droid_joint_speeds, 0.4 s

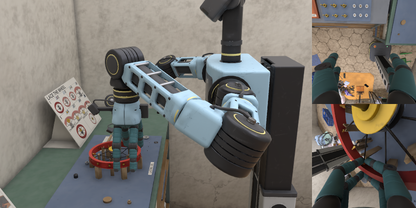R joints 84 50 -112 79 -53 84 -119, 402 -237 86, -52 37 -77, 55 -54 -64, 0, tips 18 -6 130, 19 8 130, -19 5 130, -19 -6 130. L joints 98 88 -71 127 -72 111 -47, 331 340 334, 0 0 -100, 0 -100 0, 112, tips 19 66 131, 19 -66 131, -19 -66 131, -19 66 131. Torso joints 755. Base. Camera 202 1058 683, 8 -95 -30, -100 -8 -2

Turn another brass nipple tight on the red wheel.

[0.08, 0.03, -0.04, 0.16, -0.14, -0.07, 0.22, 1.00, 0.000, -0.019, 0.011, 0.000, 0.025, 0.018, 0.000, 0.027, 0.018, 0.000, -0.026, 0.018, 0.00, 0.00, 0.00, 0.00, 0.00, 0.00, 0.00, 0.00, 0.000, 0.000, 0.000, 0.000, 0.000, 0.000, 0.000, 0.000, 0.000, 0.000, 0.000, 0.000, 0.000, 0.000, 0.000, 0.000]
